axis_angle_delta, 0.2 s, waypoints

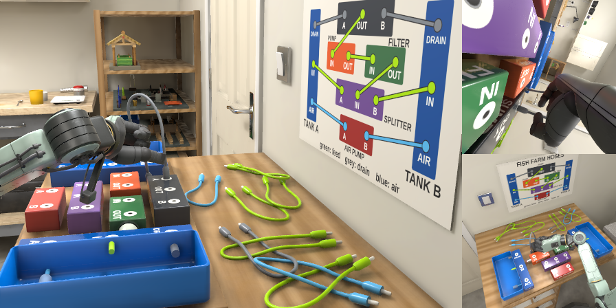R 559 159 111, 87 36 -33, -37 93 4, 5, tips 22 39 129, 24 74 130, 8 52 89, -13 48 80. Base. Camera 480 -835 371, 22 94 -25, 97 -23 0

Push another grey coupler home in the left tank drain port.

position: -1.3 -0.6 2.4; gripper: 0.6; thumb: 0.0 0.0 0.0; index: 0.0 0.0 0.0; middle: 0.0 0.0 0.0; ring: 0.0 0.0 -0.1
